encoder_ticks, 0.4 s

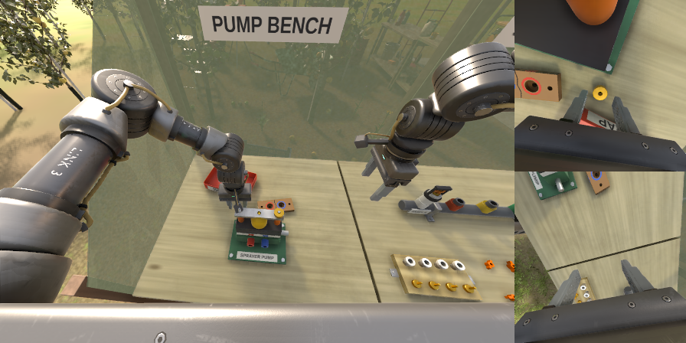R joints 127 49 -120 131 -74 16 85, 411 -323 256, 0 0 -100, 99 -12 0, 74. L joints 97 4 -127 102 -53 0 6, 459 76 45, 0 0 -100, 0 100 0, 46. Torso joints 778. Base. Head 0 50. Camera 127 0 650, 64 0 -77, 0 -100 0
3489,2601,683,3539,1210,2236,3020,74,3152,2096,603,3212,1444,2046,2112,46,778,0,0,2048,2047,2616

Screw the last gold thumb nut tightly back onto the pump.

3490,2601,683,3538,1209,2238,3020,74,3131,2099,609,3203,1436,2026,2104,46,777,0,0,2048,2047,2616
